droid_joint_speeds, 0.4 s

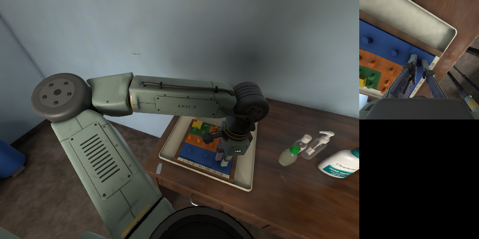R joints -69 106 76 140 -111 -86 -6, 520 -25 56, 0 0 -100, -92 -40 0, 11. Torso joints 567. Base. Camera 231 27 517, 65 23 -73, 34 -94 0

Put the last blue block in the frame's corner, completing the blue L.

[0.00, -0.01, 0.02, 0.01, 0.02, 0.01, 0.00, 0.94, 0.000, 0.000, 0.000, 0.000]
